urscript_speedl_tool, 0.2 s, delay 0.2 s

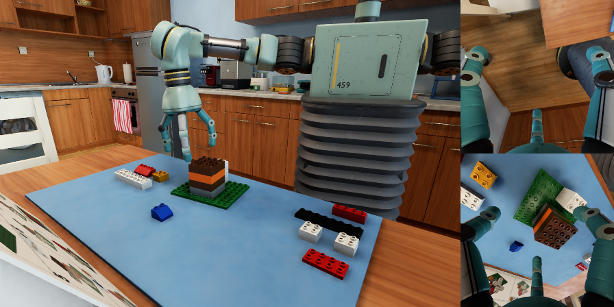R -100 179 599, 12 99 -1, 91 -11 -41, 113, tips 0 -65 147, 56 32 147, -56 32 147. L 526 40 289, 0 100 0, -94 0 34, 142, tips 0 82 147, 71 -41 147, -71 -41 147. Base. Camera 1050, 0 31 95, 100 0 0

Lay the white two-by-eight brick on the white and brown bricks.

speedl(in_tool([0.016, -0.133, 0.026, 0.02, 0.17, -0.18]), a=5) # right
rq_move(0) # right
set_thumb([0.000, 0.000, 0.000]) # right
set_index([0.000, 0.000, 0.000]) # right
set_middle([0.000, 0.000, 0.000]) # right
speedl(in_tool([0.000, 0.000, 0.000, 0.00, 0.00, 0.00]), a=5) # left
rq_move(0) # left
set_thumb([0.000, 0.000, 0.000]) # left
set_index([0.000, 0.000, 0.000]) # left
set_middle([0.000, 0.000, 0.000]) # left
set_base([0.000, 0.000, 0.00])
